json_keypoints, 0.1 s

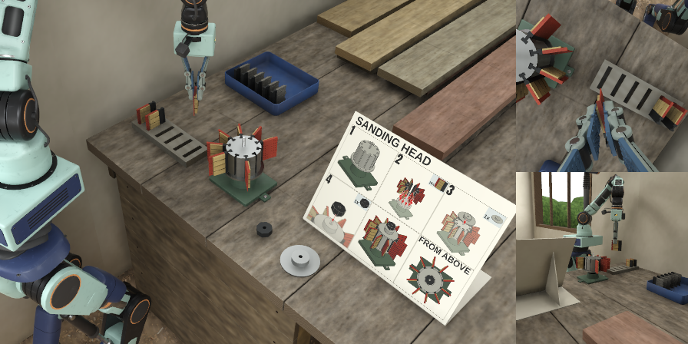R 452 -178 214, -1 3 -100, -49 87 3, 8. Base. Camera -578 -928 1105, 65 35 -68, 50 -87 3
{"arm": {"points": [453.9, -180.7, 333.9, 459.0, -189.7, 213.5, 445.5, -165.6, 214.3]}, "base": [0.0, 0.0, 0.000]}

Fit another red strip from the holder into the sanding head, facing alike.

{"arm": {"points": [451.7, -240.0, 346.7, 458.8, -244.1, 226.6, 443.4, -231.3, 226.9]}}
